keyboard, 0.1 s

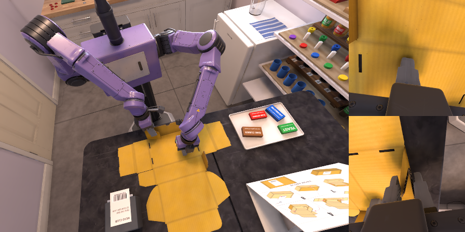R -155 700 340, 19 97 -16, -25 21 95, 25. L -5 743 247, -15 98 -15, -95 -18 -24, 0. Base. Camera 760, -6 85 52, 100 7 0

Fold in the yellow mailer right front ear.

R> a7 r12 w1 z7
